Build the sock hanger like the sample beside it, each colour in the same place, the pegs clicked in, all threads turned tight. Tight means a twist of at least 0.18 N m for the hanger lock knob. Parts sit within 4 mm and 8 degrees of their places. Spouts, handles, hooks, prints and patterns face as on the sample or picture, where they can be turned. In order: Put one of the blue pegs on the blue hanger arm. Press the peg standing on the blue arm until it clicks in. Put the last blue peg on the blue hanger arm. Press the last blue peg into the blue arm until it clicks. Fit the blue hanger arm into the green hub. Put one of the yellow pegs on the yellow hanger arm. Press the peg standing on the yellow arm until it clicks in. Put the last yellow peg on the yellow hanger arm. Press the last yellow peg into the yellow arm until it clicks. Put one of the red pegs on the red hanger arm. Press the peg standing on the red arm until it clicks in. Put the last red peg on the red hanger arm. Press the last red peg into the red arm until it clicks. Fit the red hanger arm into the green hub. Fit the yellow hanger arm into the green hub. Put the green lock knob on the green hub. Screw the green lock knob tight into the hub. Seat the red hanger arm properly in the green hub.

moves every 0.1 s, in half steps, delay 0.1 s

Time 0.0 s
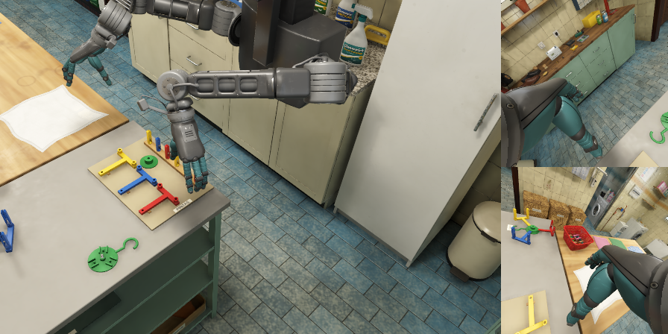C545 R395712534503600493400503494096t515488623i521606624m504606625r487607622e414688626 L474714446491600502448493585096t515512623i521394624m504394625r487393622e556655470

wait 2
Ri501500500r500489501
Ri502500500m501500500r500458494
Rm502500500r502436467
Rm502500500r503448447
Ri501500500r502476456
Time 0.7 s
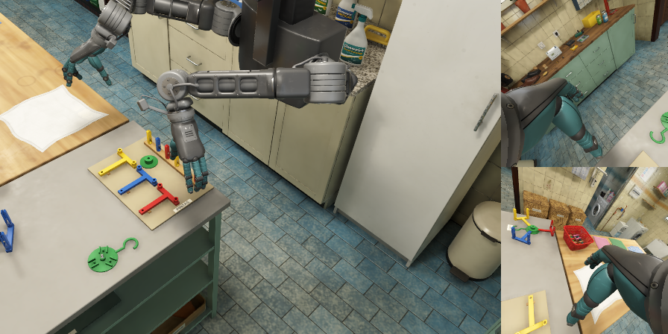C545 R395712534503600493400503494096t515488623i523605624m505606625r488564615e414688626 L474714446491600502448493585096t515512623i521394624m504394625r487393622e556655470

Rr501496478
Rr500499493
Rr500500495
R500496500 L500496500
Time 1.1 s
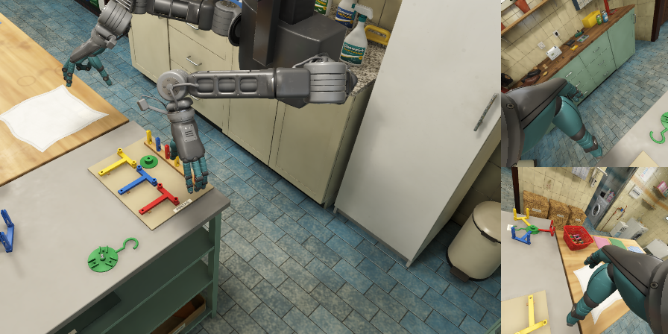C545 R395712534503600493400503494096t515488623i524605624m506606625r490539570e414688626 L474714446491600502448493585096t515512623i521394624m504394625r487393622e556655470

R500488500e500488500 L500488500e500488500
R500474500e500474500 L500474500e500472500
R500462500e500462500 L500462500e500460500
R500454500e500456500 L500454500e500458500
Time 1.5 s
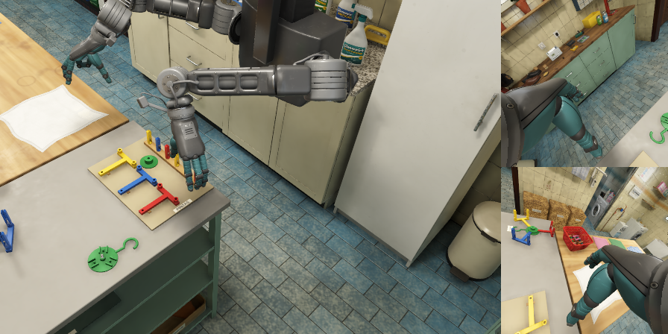C545 R395709534503600493400503494096t515488623i524605624m506606625r490540566e414686626 L474711446491600502448493585096t515512623i521394624m504394625r487393622e556652470

R500448500e501454497 L500448500e501456502
R500452500e501456497 L500452500e501458502
R500462500e500460500 L500460500e500460500
R500464500e500460500 L500462500e499460498
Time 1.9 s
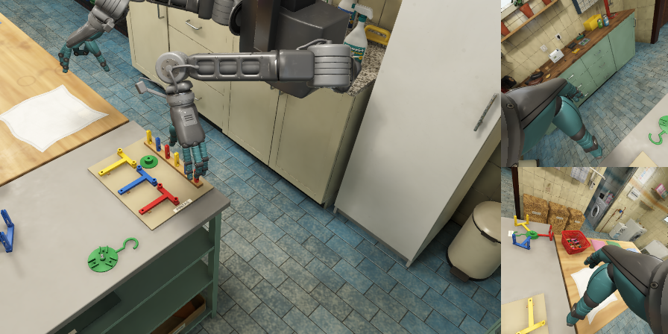C545 R395698534503600493400503494096t515488623i524605624m506606625r490540566e414676626 L474700446491600502448493585096t515512623i521394624m504394625r487393622e556643470

R500456500e500458500 L500458500e500458500
R500458500e500458500 L500458500e500460500
R500460500e500460500 L500460500e500460500
R500460500e500460500 L500460500e500460500
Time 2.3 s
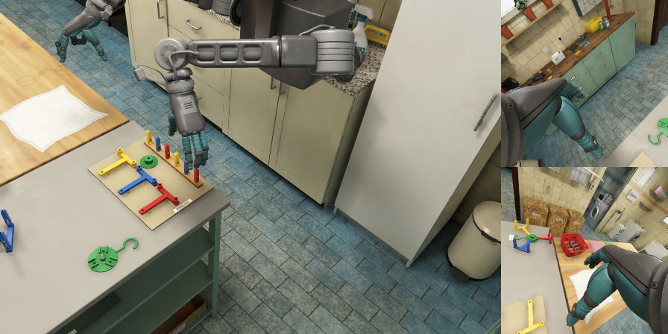C545 R395689534503600493400503494096t515488623i524605624m506606625r490540566e414665626 L474691446491600502448493585096t515512623i521394624m504394625r487393622e556632470

R500460500e500460500 L500460500e500460500
R500462500e500462500 L500462500e500460500
R500462500e500462500 L500462500e500460500
R500462500e500460500 L500462500e500460500
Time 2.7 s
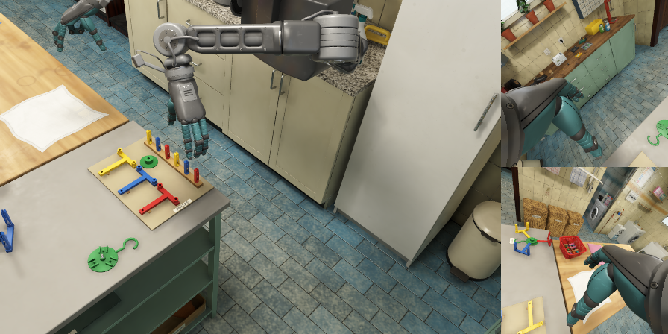C545 R395680534503600493400503494096t515488623i524605624m506606625r490540566e414657626 L474682446491600502448493585096t515512623i521394624m504394625r487393622e556623470

R500460500e500460500 L500460500e500460500
R500464500e500462500 L500464500e499462498
R500476500e499466503 L500474500e499466498
R500490500 Le499480498
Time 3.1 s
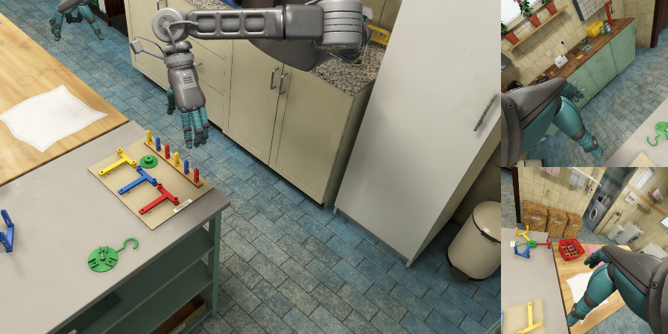C545 R395673534503600493400503494096t515488623i524605624m506606625r490540566e414650626 L474675446491600502448493585096t515512623i521394624m504394625r487393622e556617470

hold
L500500500
hold
hold
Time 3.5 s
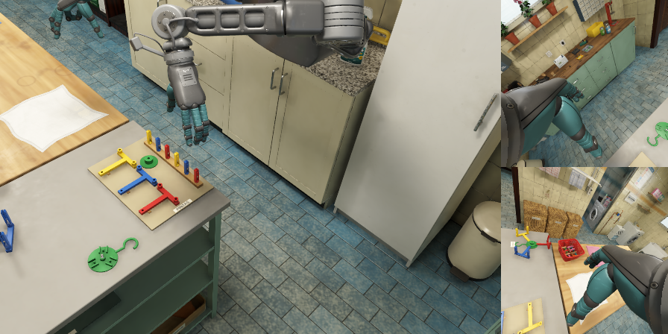C545 R395672534503600493400503494096t515488623i524605624m506606625r490540566e414648627 L474674446491600502448493585096t515512623i521394624m504394625r487393622e556615470

hold
B500504502
B500512507
B500523513
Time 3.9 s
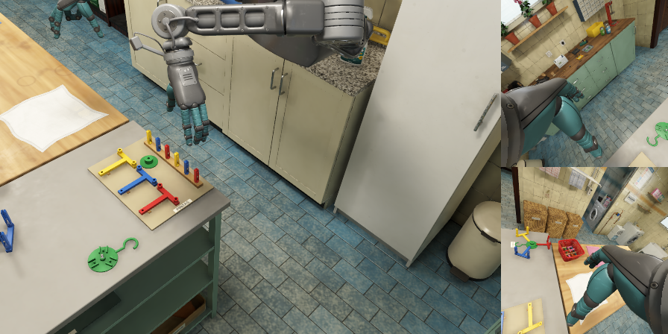C545 R396671534503600493400503494096t515488623i524605624m506606625r490540566e414648626 L475673446491600502448493585096t515512623i521394624m504394625r487393622e557615469

R503500497 B499534519
B500544524
B501552529
B502558532
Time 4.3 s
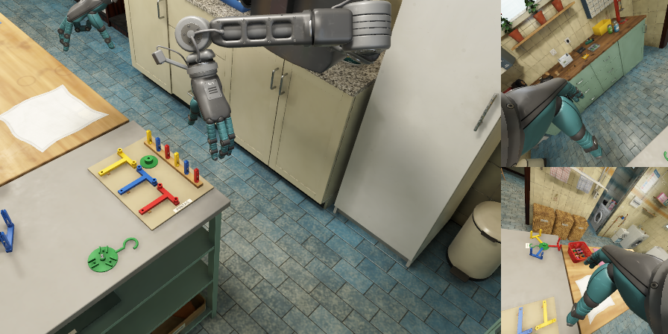C545 R408672517504600493401503489096t515488623i524605624m506606625r490540566e422648610 L492674433491600502444493582096t515512623i521394624m504394625r487393622e572615461

B504562535
B506566537
B507567538
B509567538
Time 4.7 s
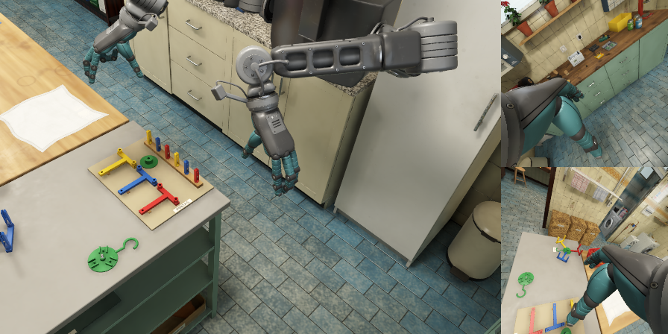C545 R434671483504600494402503479096t515488623i524605624m506606625r490540566e438648577 L525673408490600501435493576096t515512623i521394624m504394625r487393622e603615445

B511565536
B512561534
B513555531
B512547528
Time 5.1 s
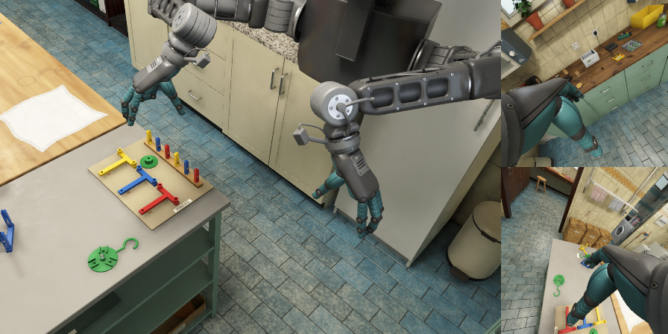C545 R463671448505600494405503468096t515488623i524605624m506606625r490540566e457648542 L563673384490600500428493569096t515512623i521394624m504394625r487393622e635615429

B511539523
B509530518
B506520512
B503510506
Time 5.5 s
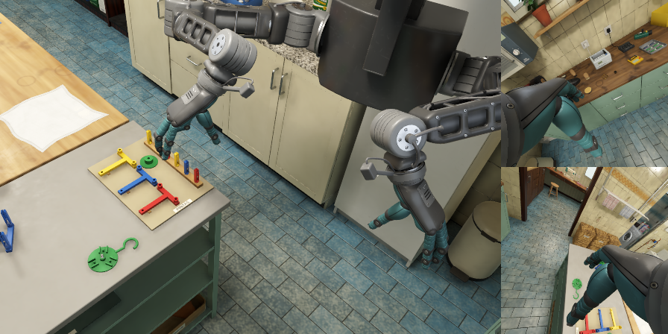C545 R483671426505600495408503462096t515488623i524605624m506606625r490540566e470648519 L587673369490600499423493563096t515512623i521394624m504394625r487393622e656615419

hold
hold
hold
hold
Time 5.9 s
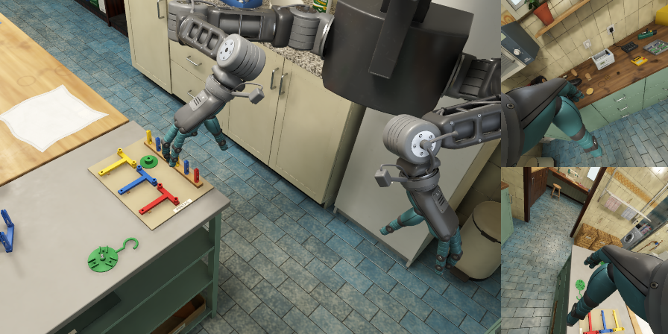C545 R486671423505600495408503461096t515488623i524605624m506606625r490540566e472648516 L590673368490600499422493562096t515512623i521394624m504394625r487393622e659615418

hold
hold
R504502498499500498500
R509506494495502493500
R516510491494502490500
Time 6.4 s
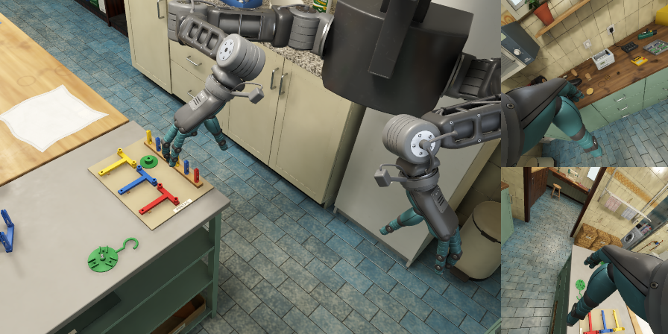C545 R486672423506600494408503461096t515488623i524605624m506606625r490540566e472648516 L590673368490600499422493562096t515512623i521394624m504394625r487393622e659615418

R523512488492502486500
R529516486490504480500
R534518484488506475500
R540518482484506472500e497530499
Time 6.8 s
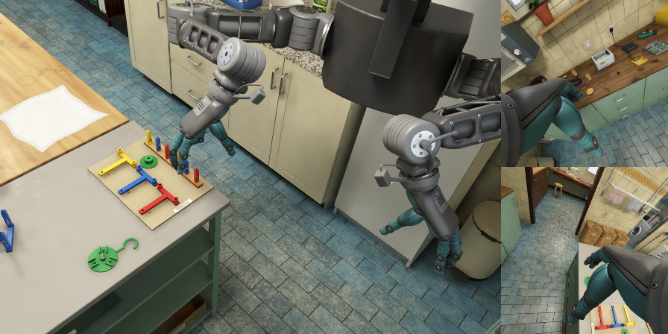C545 R491674420516598488408511462096t515488623i524605624m506606625r490540566e471650516 L590673367490600499422493562096t515512623i521394624m504394625r487393622e659615418

R548518480484508466500
R553518481483512459500
R556516479484514455500
R559514480484516450500e498538501 Le498500501
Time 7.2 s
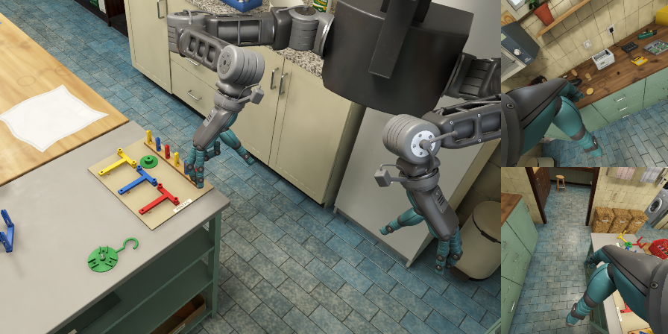C545 R502678416538589475411529466096t515488623i524605624m506606625r490540566e471656516 L590673367490600499422493562096t515512623i521394624m504394625r487393622e659614418

R562508483485520446500e500542504
R563502485487522441500e500548506
R562496488490524433500e501546508
R558492489494528427500e502548510
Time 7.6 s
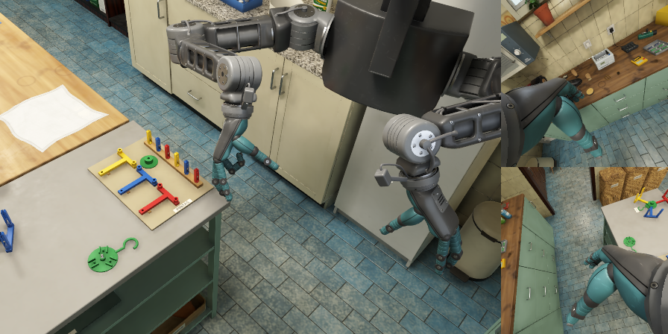C545 R516678411564565459424559473096t515488623i524605624m506606625r490540566e471664516 L590673367490600499422493562096t515512623i521394624m504394625r487393622e659614418

R553482492497530424500e502546514
R547476494500532420500e503550518
R538472498505532416500e505552522
R526468500511534409500e506552526
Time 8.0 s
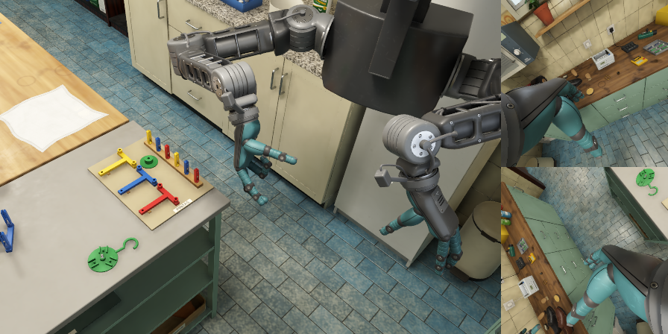C545 R530672408577516439469594486096t515488623i524605624m506606625r490540566e472677520 L590673367490600499422493562096t515512623i521394624m504394625r487393622e659614418

R514464503516534405500e508552529
R502464506519532404500e510550530
R494466507522530400500e514554533
R493470505524526400500e518558529
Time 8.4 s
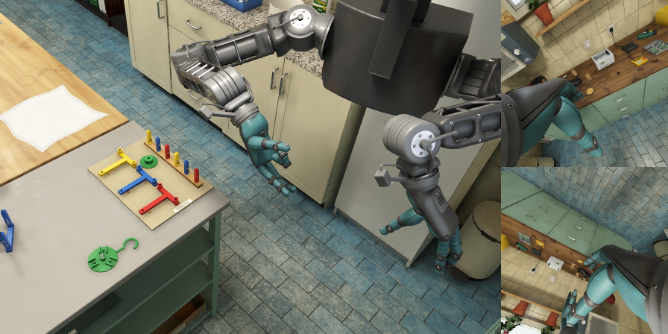C545 R532663408556477420536593498096t515488623i524605624m506606625r490540566e474688527 L590673367490600499422493562096t515512623i521394624m504394625r487393622e659614418

R497480503523520398500e525562524
R498488501523518396500e531568524
R494498500522516394500e539574523
R486504503522512394500e547578526
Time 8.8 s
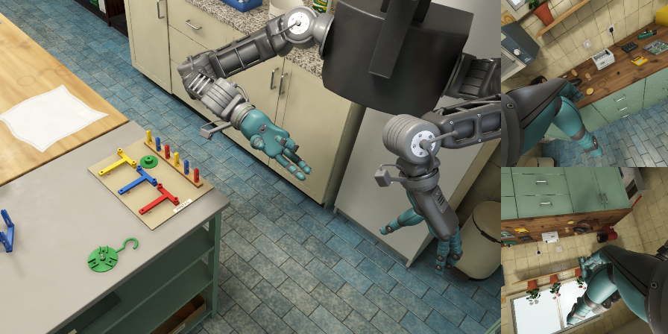C545 R530658408522464409586551501096t515488623i524605624m506606625r490540566e478698531 L590673367490600499422493562096t515512623i521394624m504394625r487393622e659614418

R473512507521512392500e553576530
R457522511520512390500e558572537
R445532518518514391500e561568544
R434542523518514391500e565562549
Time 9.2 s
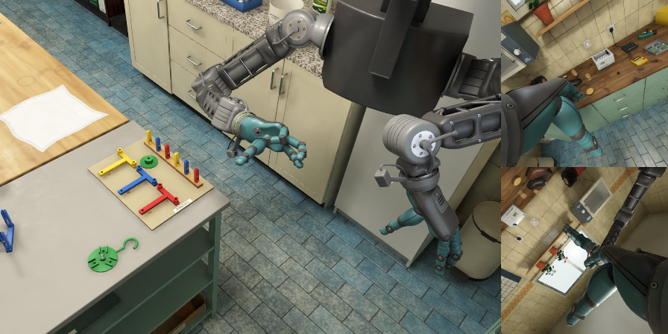C545 R523661410488477404596473494096t515488623i524605624m506606625r490540566e489714537 L590673367490600499422493562096t515512623i521394624m504394625r487393622e659614418

R426554530514516391500
R420566537510518392500
R416578547507522396500e572542561
R415584556504524399500e573532563
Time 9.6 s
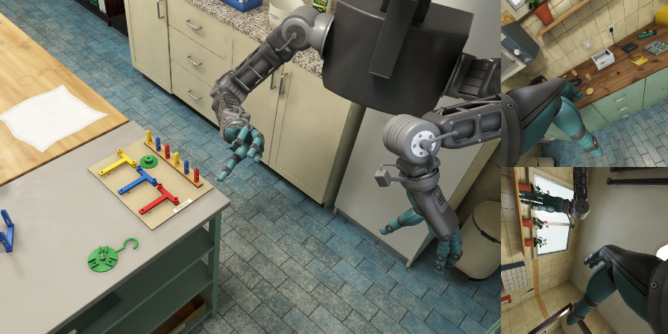C545 R506673416470507405545413479096t515488623i524605624m506606625r490540566e503725549 L590673367490600499422493562096t515512623i521394624m504394625r487393622e659614418

R417592566501528402500e574524565
R422598575499532408500e574516565
R429602585497536413500e571510564
R435602595496538420500e569502563
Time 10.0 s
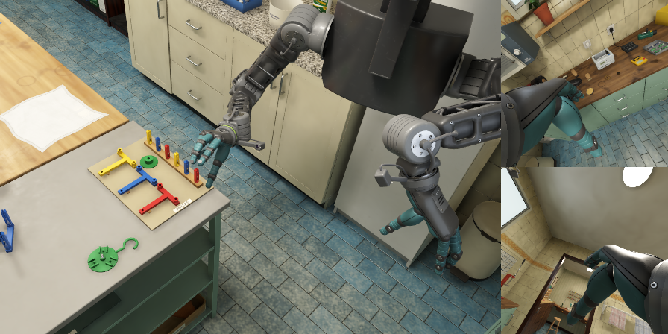C545 R488693429468533411471407476096t515488623i524605624m506606625r490540566e518730563 L590673367490600499422493562096t515512623i521394624m504394625r487393622e659614418

R443600603493542425500e566496562
R451598608492544432500e565490558
R459592612493546440500e560484553
R469586614493546447500e557480550
